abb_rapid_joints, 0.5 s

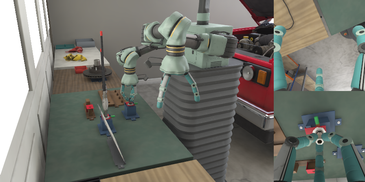R joints 66 21 -73 111 -158 132 167, 428 -54 102, 0 0 -100, 67 74 0, 10, tips 0 -12 146, 11 7 146, -12 7 146. L joints 99 -11 79 97 -56 -127 47, 444 443 303, 0 0 -100, 0 -100 0, 142, tips 0 82 147, 71 -41 147, -71 -41 147. Torso joints 451. Base. Camera 840 1120 617, -34 -87 -35, -93 36 0
T_ROB_R: MoveAbsJ [65.6,21.0,-72.8,110.6,-158.0,132.4,167.2], vmax, fine, tool0;
T_ROB_R: g_MoveTo 10.1;
T_ROB_R: Set_thumb [0.0,-12.0,145.9];
T_ROB_R: Set_index [11.4,6.8,146.2];
T_ROB_R: Set_middle [-11.8,7.1,145.9];
T_ROB_L: MoveAbsJ [99.5,-11.4,79.1,97.2,-56.1,-126.5,47.0], vmax, fine, tool0;
T_ROB_L: g_MoveTo 142.1;
T_ROB_L: Set_thumb [0.0,82.0,146.6];
T_ROB_L: Set_index [71.1,-41.0,146.5];
T_ROB_L: Set_middle [-71.1,-41.0,146.5];
Set_torso [451.2];
Set_base [0.0,0.0,0.0];

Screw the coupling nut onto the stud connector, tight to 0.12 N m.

T_ROB_R: MoveAbsJ [66.7,21.3,-74.3,110.6,-155.7,130.2,160.6], vmax, fine, tool0;
T_ROB_R: g_MoveTo 13.4;
T_ROB_R: Set_thumb [0.0,-14.9,146.0];
T_ROB_R: Set_index [13.5,8.2,146.3];
T_ROB_R: Set_middle [-13.8,8.4,146.0];
